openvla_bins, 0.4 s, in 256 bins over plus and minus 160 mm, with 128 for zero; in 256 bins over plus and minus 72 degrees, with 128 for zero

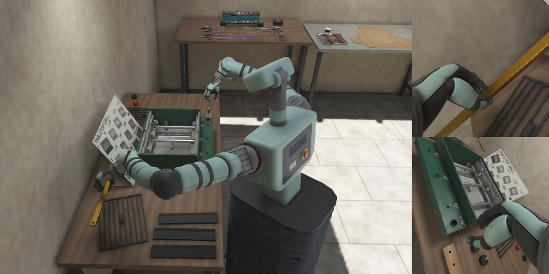R 36 -213 1915, -1 81 59, -87 28 -40, 27, tips 12 20 104, 17 59 105, 3 59 105. L -405 210 1389, -11 80 59, 99 9 6, 13, tips 13 -24 105, 18 -50 105, 4 -51 105. Base. Camera 1176, 1 -81 -59

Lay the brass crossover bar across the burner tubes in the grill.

128 128 128 128 128 128 85 128 128 128 128 128 128 128 128 128 164 79 162 128 128 128 0 128 128 128 128 128 128 128 128 128 128 128 128
